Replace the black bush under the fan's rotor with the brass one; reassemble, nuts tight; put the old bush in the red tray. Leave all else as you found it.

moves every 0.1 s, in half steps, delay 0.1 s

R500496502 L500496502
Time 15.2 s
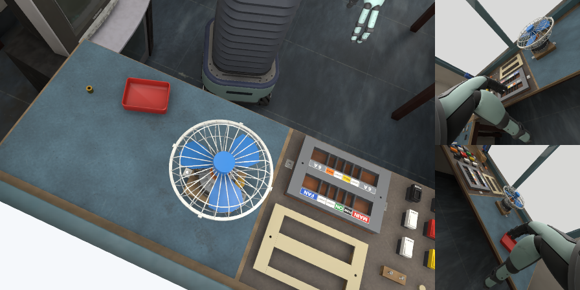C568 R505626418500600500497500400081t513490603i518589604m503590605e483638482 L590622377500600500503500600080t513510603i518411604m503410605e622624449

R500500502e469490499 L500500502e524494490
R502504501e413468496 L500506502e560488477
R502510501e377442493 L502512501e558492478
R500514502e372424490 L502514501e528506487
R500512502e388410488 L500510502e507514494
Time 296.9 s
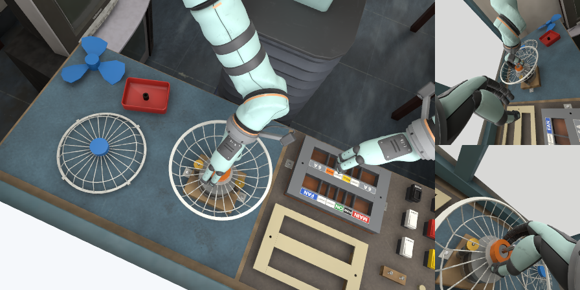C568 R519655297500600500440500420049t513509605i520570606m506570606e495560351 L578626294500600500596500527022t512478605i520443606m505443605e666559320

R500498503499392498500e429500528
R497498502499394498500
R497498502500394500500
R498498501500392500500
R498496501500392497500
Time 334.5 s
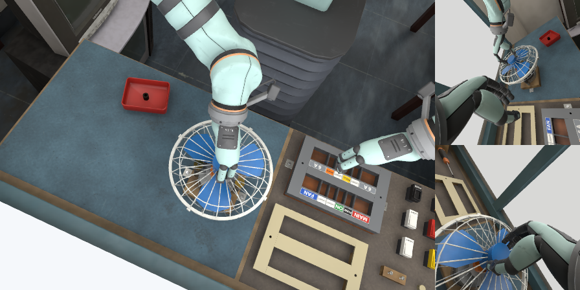C568 R519639295500600500494500400040t521507604i519560606m504559606e472557362 L578626294500600500596500527022t512478605i520443606m505443605e666559320

Rt495496500i501511500m501516500
Rt494499500i501510500m501512500
Rt495502500m501505500
hold
Rt498502500
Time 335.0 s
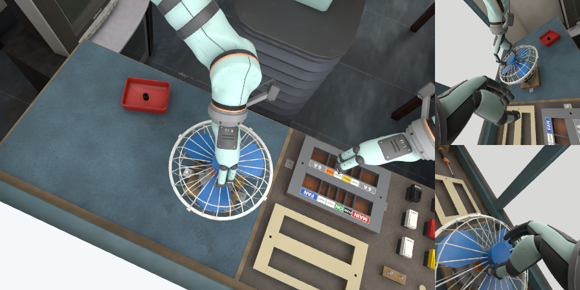C568 R519639295500600500495500400056t515504604i520572606m505573605e472557362 L578626294500600500596500527022t512478605i520443606m505443605e666559320

hold
hold
R500480503t499501500
R498462504
R489444512500498500500
R478436525500496500500
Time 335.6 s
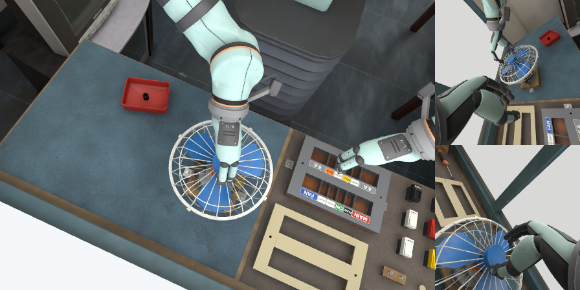C568 R519634295500600500495500400054t513506604i520572606m505572605e472554362 L578626294500600500596500527022t512478605i520443606m505443605e666559320

R458454544500492500500
R437482561500490500500
R427494570500488500500
R426498571500488500500e441492576
R428500572501488502500
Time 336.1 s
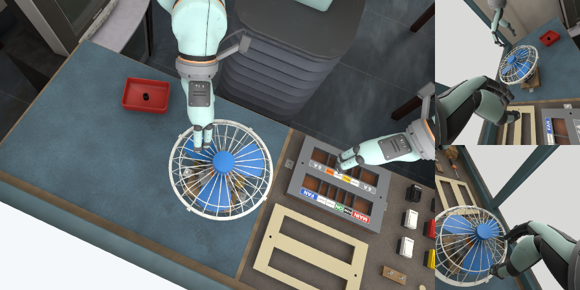C568 R504626309500600499503499400054t513506604i520572606m505572605e458547377 L577626294500600500596500527022t512478605i520443606m505443605e666559320

R430498571503488500500
R430496571503488500500
R430498571501488502500
R434498566500490500500
R441498558502490499500
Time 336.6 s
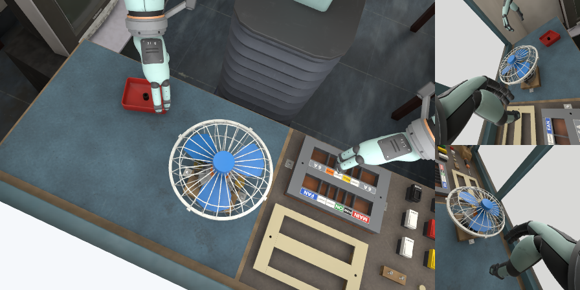C568 R485626328500600499515499401054t513506604i520572606m505572605e445546402 L577626294500600500596500527022t512478605i520443606m505443605e666559320

R454498546503492500500
R470498531501496502500
R486498515
hold
hold
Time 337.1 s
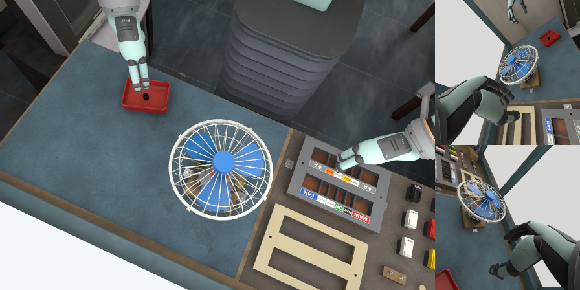C568 R476626337500600499519499402054t513506604i520572606m505572605e442546417 L577626294500600500596500527022t512478605i520443606m505443605e666559320

hold
hold
hold
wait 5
R502498503
hold
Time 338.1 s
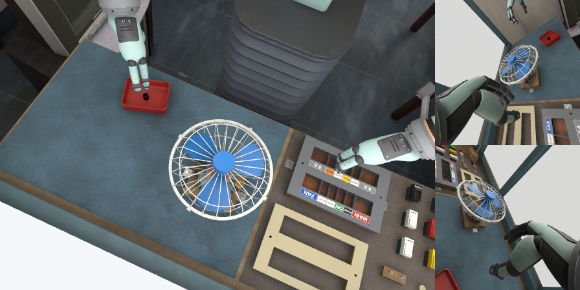C568 R476626337500600500519500402054t513506604i520572606m505572605e442546416 L577626294500600500596500527022t512478605i520443606m505443605e666559320

hold
R501496502
hold
hold
hold
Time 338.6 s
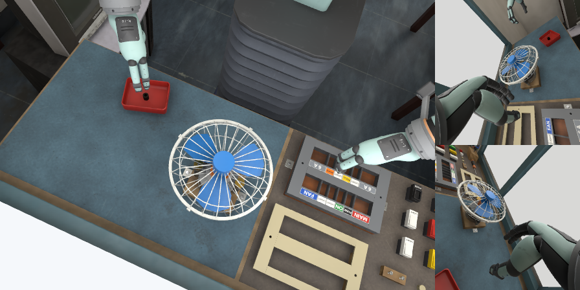C568 R476626337500600500519500402054t513506604i520572606m505572605e442546416 L577626294500600500596500527022t512478605i520443606m505443605e666559320

hold
hold
hold
hold
hold
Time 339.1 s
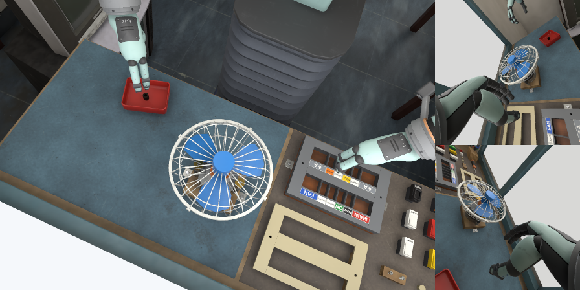C568 R476626337500600500519500402054t513506604i520572606m505572605e442546416 L577626294500600500596500527022t512478605i520443606m505443605e666559320

done
